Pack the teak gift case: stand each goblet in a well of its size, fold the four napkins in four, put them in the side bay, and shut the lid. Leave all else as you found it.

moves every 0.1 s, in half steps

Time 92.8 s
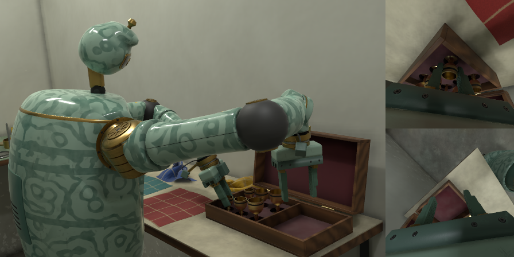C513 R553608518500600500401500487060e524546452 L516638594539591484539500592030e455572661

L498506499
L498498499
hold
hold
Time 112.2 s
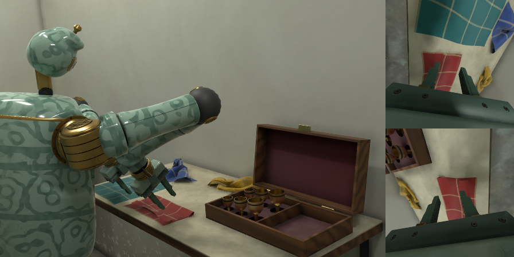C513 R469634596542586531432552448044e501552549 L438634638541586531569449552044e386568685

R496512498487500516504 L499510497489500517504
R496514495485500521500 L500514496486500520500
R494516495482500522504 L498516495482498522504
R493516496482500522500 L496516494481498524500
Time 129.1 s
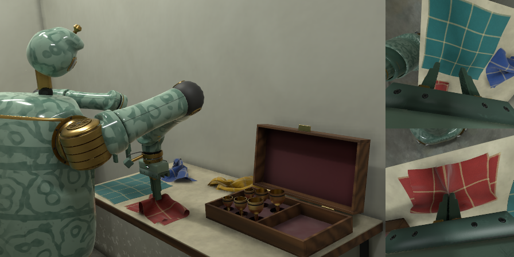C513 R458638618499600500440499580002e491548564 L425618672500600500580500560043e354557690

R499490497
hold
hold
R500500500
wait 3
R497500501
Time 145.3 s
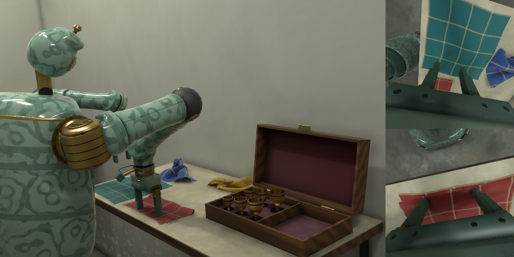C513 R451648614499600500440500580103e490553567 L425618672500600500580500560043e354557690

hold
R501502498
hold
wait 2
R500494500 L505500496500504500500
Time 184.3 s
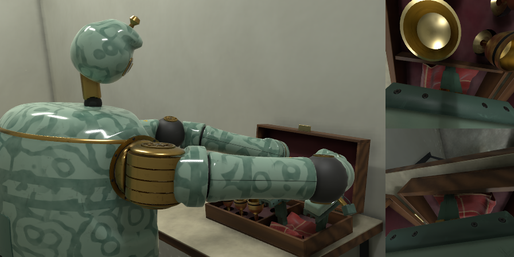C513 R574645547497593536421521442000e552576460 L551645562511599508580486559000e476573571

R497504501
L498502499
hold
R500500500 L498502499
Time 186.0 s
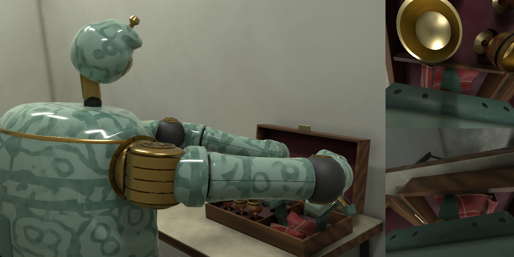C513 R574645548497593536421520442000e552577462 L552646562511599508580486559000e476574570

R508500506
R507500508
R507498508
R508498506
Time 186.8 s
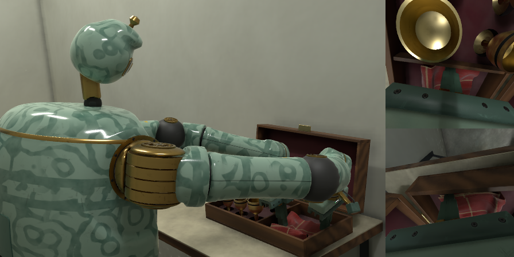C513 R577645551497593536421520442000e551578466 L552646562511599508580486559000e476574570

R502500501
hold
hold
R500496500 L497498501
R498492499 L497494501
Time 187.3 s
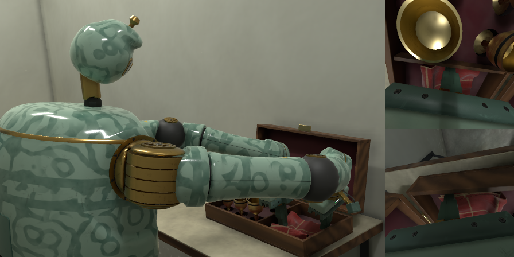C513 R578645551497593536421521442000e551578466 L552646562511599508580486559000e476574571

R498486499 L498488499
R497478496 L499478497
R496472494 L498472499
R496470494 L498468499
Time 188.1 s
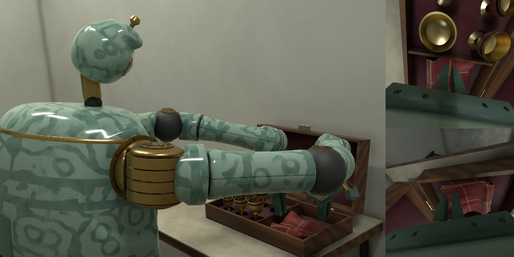C513 R576635548498593536421521442004e553572461 L550636562511599509580486559004e475567576

R466466453488502496508 L458464494
R458466445486502497515 L447466493498500504507
R454466441484502496500e507456456 L444466491
R452468440484502496507e505454464 L444464491496500503507e470458541
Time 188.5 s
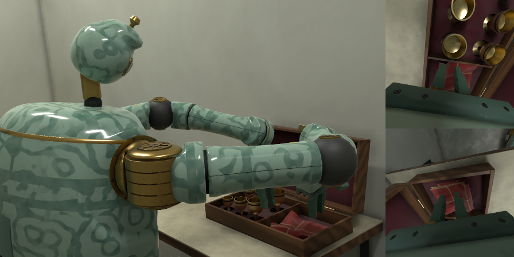C513 R568627537501596527421517441019e555564452 L540628560510599508580487559019e469560585

R454468441484502496500 L442466491
R454468441482502495507 L442466491498498504507
R453466438482502495500 L442466491
R454468441483502498505 L446466492498500504505
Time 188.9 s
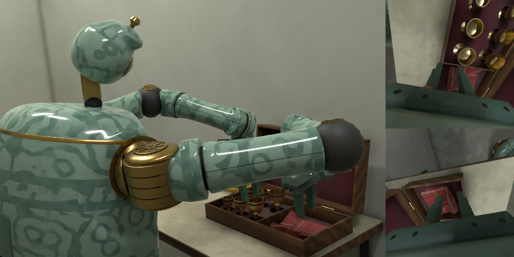C513 R559622526505598517421514441033e555556445 L529622559509599507580489560033e463551593

R458470445485502499500 L448470491
R465474455487502498500 L456474493498500504500
R474482467490502497500 L469482495
R484490478494502499500 L479488496
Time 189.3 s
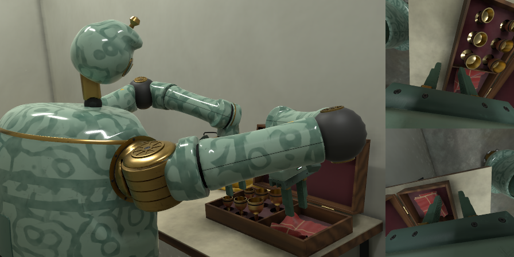C513 R551615515508599507420510441038e554550440 L519615557507600506580491560038e458546596

R492494489
R497498496497500501503 L498498499499500502503
hold
hold
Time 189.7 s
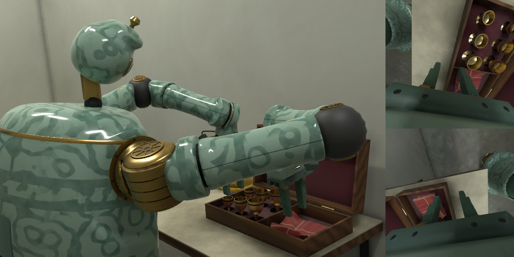C513 R550615514507600505420509441041e554549440 L518615557507600505580492560041e457546597

hold
hold
B500502500
B500507500
R497498501 B500514500
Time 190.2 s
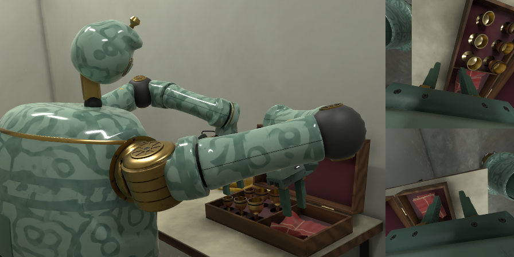C513 R549615514507600505420509441041e553549441 L517615557506600505580492560041e457546598

B501522500
B501530500
B501537499
B502543499
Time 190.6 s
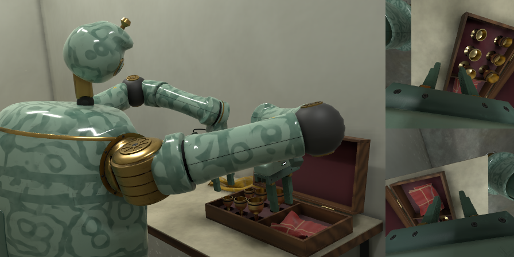C513 R542615524507600505420509441041e546549450 L510615567506600505580492560041e450546607

B502549500
B502554500
B502559499
B502563499
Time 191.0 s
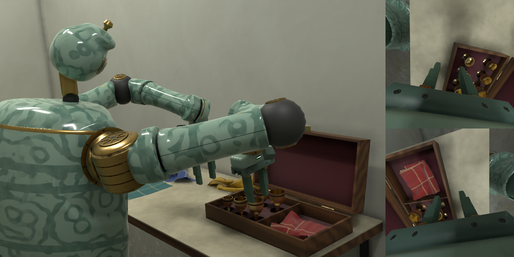C513 R529615543507600505420509441041e533549469 L498615586506600505580492560041e437546626

B502566500
B502569500
B502570499
B502571499
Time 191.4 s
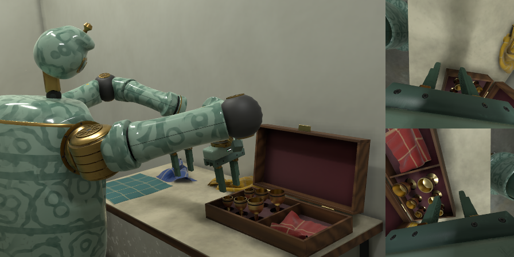C513 R513615567507600505420509441041e517549493 L481615610506600505580492559041e421546650

B502571500
B502569500
B503569499
B502565499
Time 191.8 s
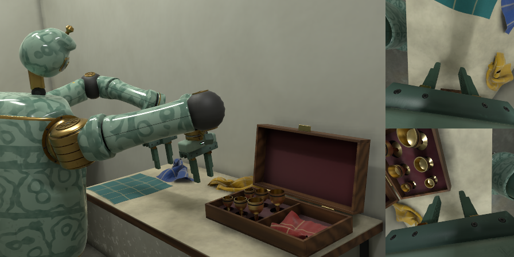C513 R496615591507600505420509441041e500549517 L464615634507600505580492559041e404546674

B502562500
B502558500
B502553500
B501547499
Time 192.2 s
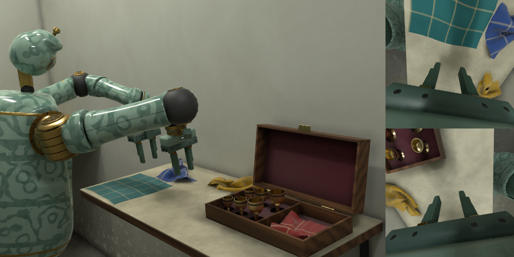C513 R481615612507600505419509441041e485549537 L450615655507600505580492559041e390546695

B501541499
B501533500
B501527500
B501520500
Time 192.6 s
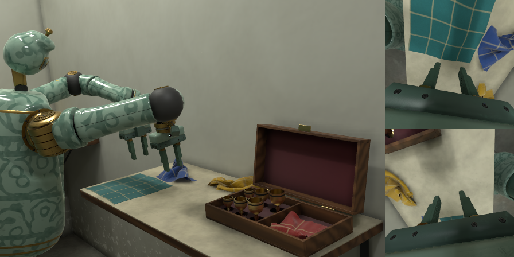C513 R473615624507600505419509441041e477549550 L441615667507600505580492559041e381546707

B501512500
hold
hold
hold
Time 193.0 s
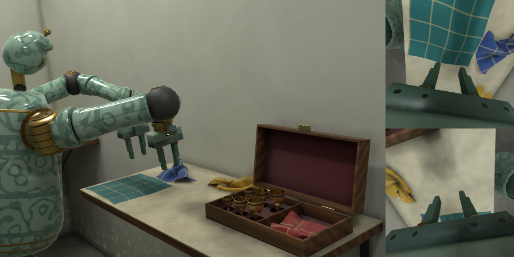C513 R471615626507600505419509441041e475549552 L440615670507600505580492559041e380546710

hold
hold
hold
hold
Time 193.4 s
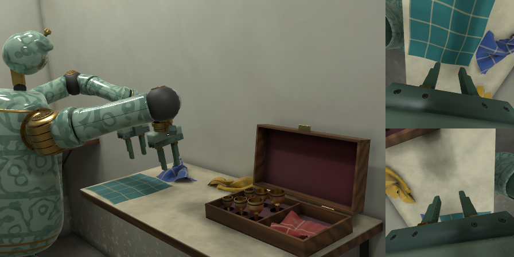C513 R471615626507600505419509441041e475549552 L440615670507600505580492559041e380546710

R495502506 L495502506
R487508516 L487508516
R476518530499500502500 L477518531499500502500
R467526542498500504497 L469526543498500504497
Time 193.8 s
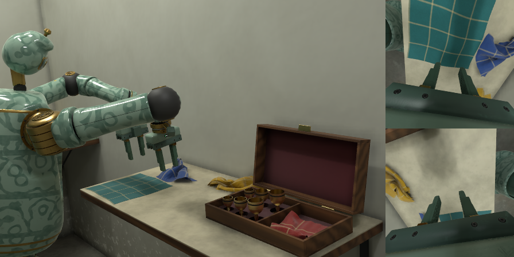C513 R469617629507600505419508441041e475550556 L437617673506600505580492559041e377547712

R459532553498500504500 L461532554496500503500
R455536562498500504500 L455536562495500504500
R451538565497498505500 L453538566497500505500
R452538563497498505500 L452538563497500505500
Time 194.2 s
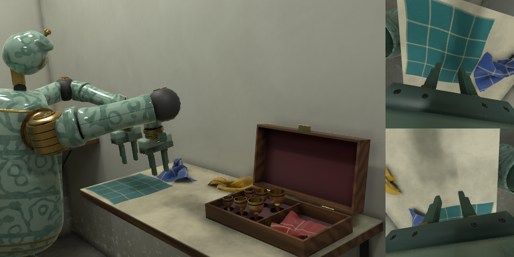C513 R460624642503600502419504441038e474553572 L429624685503600502580496559038e367553721

R452538563498500504500 L452538563498500504500
R453536561498500504500 L454536564498500504500
R457534557 L458534560498500504500
R464528549499500502500 L464528549498500504500
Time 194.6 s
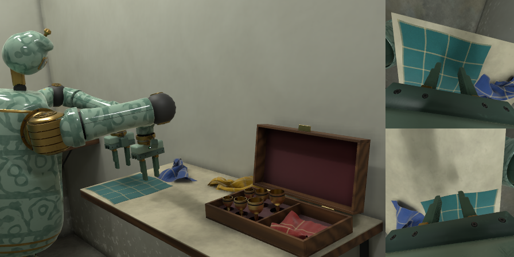C513 R450633655501600500419500441038e470558588 L419633699501600500580499559038e355559728

R475520532499500502500 L475520532
R483512520 L483512520499500502500
hold
hold
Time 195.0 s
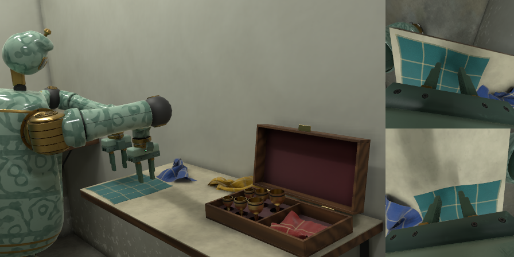C513 R446636660500600499419499441038e467561594 L415636704499600499581501559038e350561729

L500498500
R500498500
hold
R498502499 L498504499
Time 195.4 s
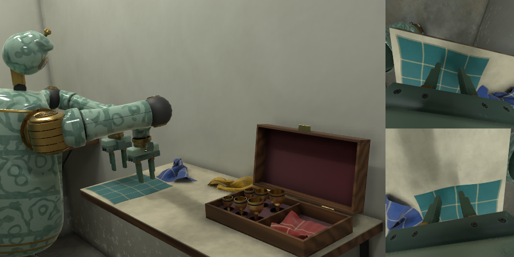C513 R446636660500600499419499441038e467561594 L415636704499600499580501559038e350561729

R496508498 L496508500
R492516498 L491516500
R489522499499498502500 L487522503
R487528500 L485528503
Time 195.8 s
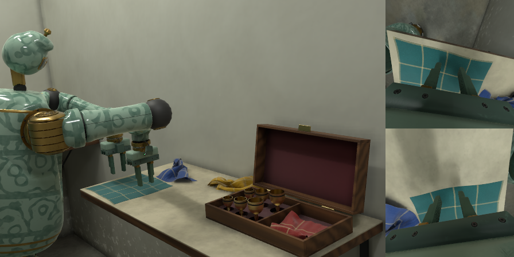C513 R445640660499600499420498440038e467563595 L413640705499600499580501559038e349563730

R485532499 L483532503
R485530499 L483532503
R487526500502500501500 L486526502
R491518500 L490518502
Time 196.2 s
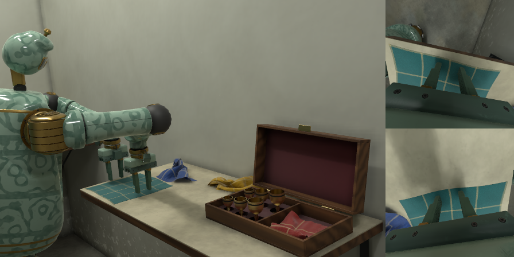C513 R442646660499600499420498440038e466567596 L410646705499600499580501559038e347566730

R496512498 L496510500502500501500
L498504499
R498500499
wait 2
R500500500 L498500499
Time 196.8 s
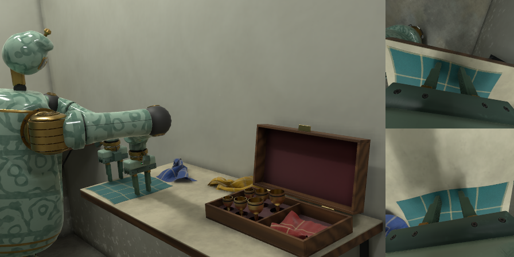C513 R441647660499600499420499440038e466568596 L410647705499600500580501559038e347567730

R500504500 L498504499
R498508499 L500510500
R498508499 L500510500
R500508500 L500506500
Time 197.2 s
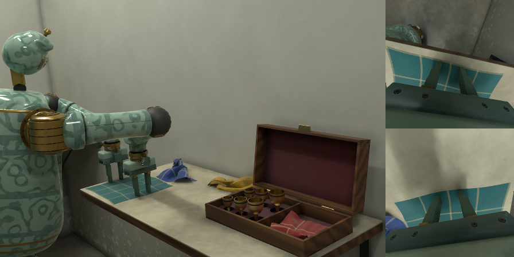C513 R441648660499600499420499440038e466569597 L410648705499600500580501559038e347568730

R500508500 L498506499
hold
R500506500
hold
R501504498 L498504499
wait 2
R500504500501498498494 L498504499500500500494
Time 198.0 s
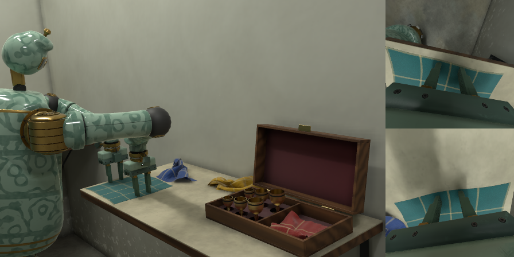C513 R441648660498600499420498440038e466569596 L410648705499600500580501559038e347568730

hold
hold
hold
R501506498500500500495 L500504500499500502495
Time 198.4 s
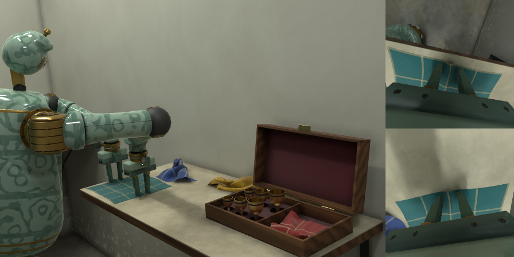C513 R441648660499600500420499440032e466569596 L410648705499600500580500559032e347568730

hold
hold
hold
R501504498500500500495 L498506499500500500495
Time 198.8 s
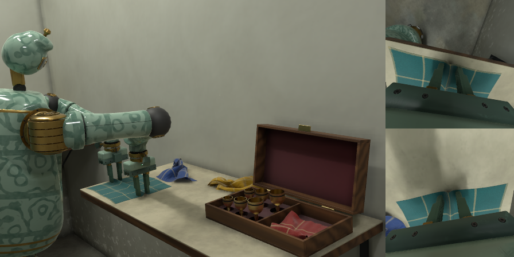C513 R441648660498600500420498440022e466569596 L410648705499600500580501559022e347568730

hold
L498504499
R502506501
R502506501499500497495 L498504499499500502495
hold
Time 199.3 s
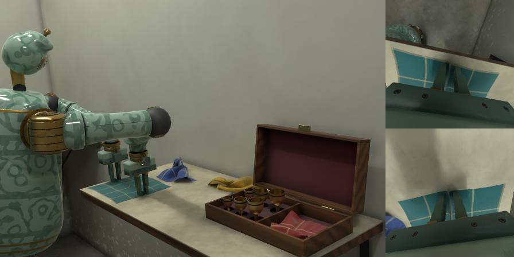C513 R441648660499600499420499440017e466569597 L410648705499600500580501559018e347568730

R501504498
L498506499
R501506498500500500495 L498506499500500500495
hold
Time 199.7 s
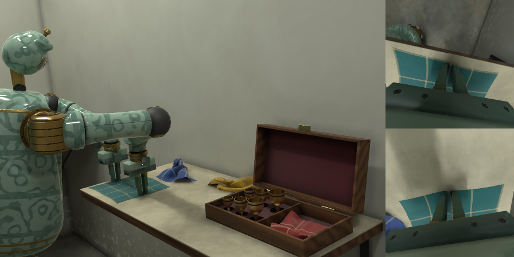C513 R441648660499600499420499440012e466569597 L410648705499600500580500559013e347568730

L498504499
R500504500
R501504498500500500494 L498506499499500502494
R501504498500500500494 L498506499499500502494
R503506499500500500495 L497504501500500500495
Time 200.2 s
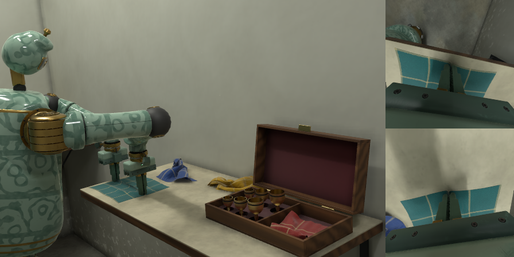C513 R441648660499600500420499440003e466569596 L410648705499600500580501560004e347568730

hold
hold
R500504500 L500506500
hold
hold
R501506498
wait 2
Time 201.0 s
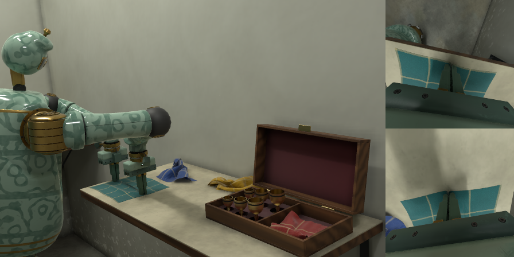C513 R441648660499600500420499440002e466569596 L410648705499600500580501560002e347568730

R500502500 L500500500
R500496500 L500494500
R500482500 L500482500
R500470500 L500470500
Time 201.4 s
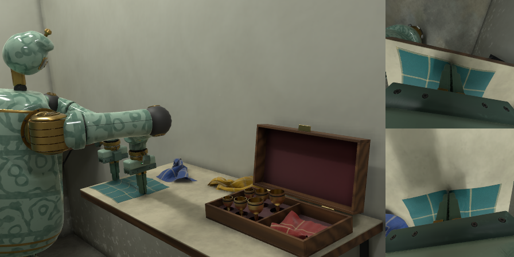C513 R441646660499600500420499440002e466568596 L410646705499600500580501559002e347567730

R501462498 L501462498
R504458500 L501458498500498500500
R506454501500498500500 L503456499
R506456501 L503454499499498502500
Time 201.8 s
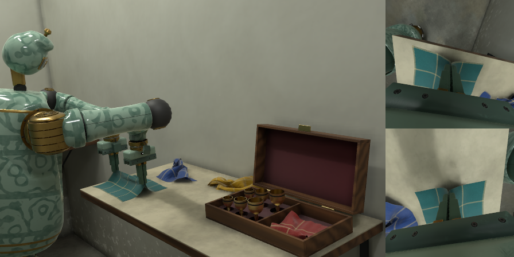C513 R442637660499600500421499439002e467563595 L411637705499600500580501560002e346562731

R506458501500498500500 L504456497499498502500
R509456500500498500500 L505456498500498500500
R512456499500498500500 L508458497500496500500
R517460497498498499500 L512460495
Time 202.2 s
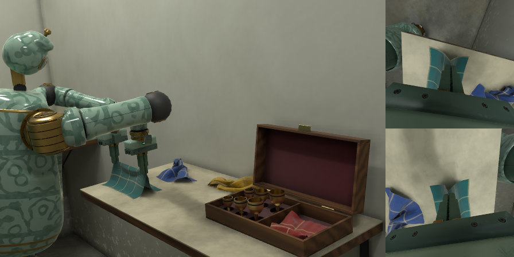C513 R445628661499600500422499438002e467557594 L412628705499600500578501562002e346557730

R523464494502498496500 L520462492502498496500
R527466491503498495500 L527466491505500496500
R529470488504500493500 L531470487505500496500
R534474486504500493500 L534474486505500494500
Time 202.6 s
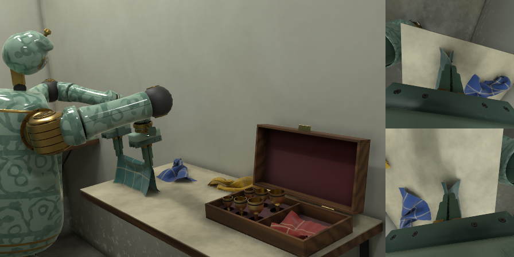C513 R451621659503600502422503437002e469553590 L418621703502600502578497562002e350553729

R538480483505500494500 L537480485504500493500
R538486483505500496500 L538486483504500493500
R539490482504500493500 L540492482505500494500
R541494481504500493500 L541496481506500492500
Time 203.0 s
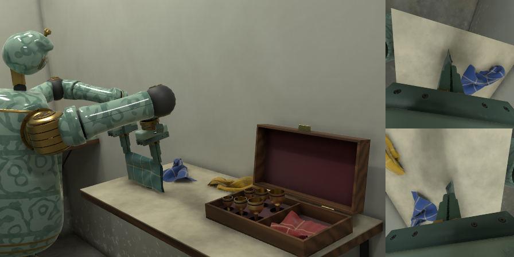C513 R459618655507600505423509437002e471551584 L427619699506600506578491562002e357552726

R541498481505500494500 L540498480505500491500
R539500482505500494500 L539500482504500493500
R534500482504500493500 L536500482505500494500
R531500484503500495500 L532500485505500494500
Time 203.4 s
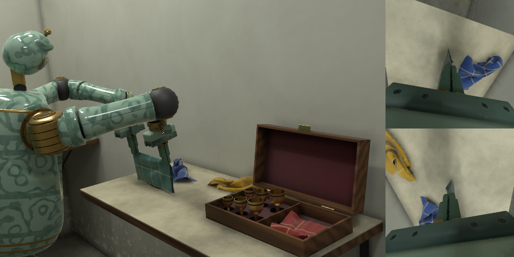C513 R467619651511599509423514438002e473552577 L435619696511599509577485562002e364552723

R522500489502500496500 L522500489
R513500493502500496500 L513500493
L505500498501500498500
R501500498
